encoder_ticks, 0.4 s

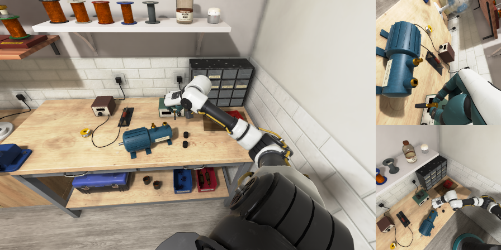R joints 13 57 110 53 -65 -24, 514 -448 1004, 29 -31 -90, 82 57 6, 0, tips 15 35 124, 16 55 126, 6 45 63, -10 42 56, -22 42 51. Torso joints 358. Base. Head -46 42. Camera 64 -66 1465, 50 -53 -68, -72 -70 2
2194,2693,3301,2650,1304,1771,0,15,35,124,16,55,126,6,45,63,-10,42,56,-22,42,51,358,0,0,2048,1527,2523

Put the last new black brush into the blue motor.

2274,2623,3298,2720,1223,1623,0,17,47,120,18,43,121,6,45,63,-11,42,56,-21,41,51,358,0,0,2048,1528,2523
